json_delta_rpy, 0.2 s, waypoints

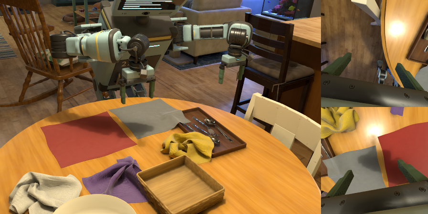R 566 -232 173, 0 0 -100, 0 -100 0, 110. L 526 286 146, 0 0 -100, 0 -100 0, 110. Base. Camera 1551 -736 717, -75 47 -47, 51 86 5

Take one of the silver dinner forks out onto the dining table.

{"right": {"position": {"x": 0.3, "y": -1.8, "z": -0.7}, "rotation": {"roll": 0.1, "pitch": 0.0, "yaw": 0.0}}, "left": {"position": {"x": 0.3, "y": -1.7, "z": 0.4}, "rotation": {"roll": 0.1, "pitch": 0.0, "yaw": 0.0}}, "base": {"forward": 3.2, "left": -21.7, "turn_left": 0.0}}
